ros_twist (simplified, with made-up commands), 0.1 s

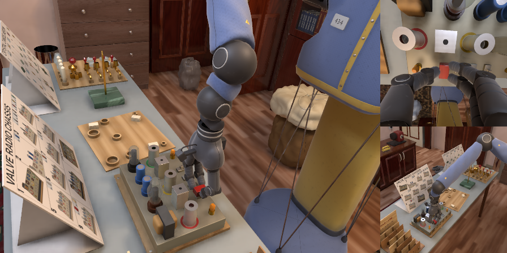R 765 148 87, -1 -4 -100, 1 -100 4, 15, tips 0 -18 175, 15 20 178, -15 19 178. Base. Camera 1089 616 651, -42 -72 -55, -89 46 8

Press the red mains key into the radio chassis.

twist: {linear: {x: 0.000, y: 0.002, z: -0.016}, angular: {x: 0.00, y: 0.00, z: 0.00}}
gripper: {position: 0.000}
thumb: {thumb_x: 0.000, thumb_y: 0.000, thumb_z: 0.000}
index: {index_x: 0.000, index_y: 0.000, index_z: 0.000}
middle: {middle_x: 0.000, middle_y: 0.000, middle_z: 0.000}
cmd_vel: {linear: {x: 0.000, y: 0.000}, angular: {z: 0.00}}
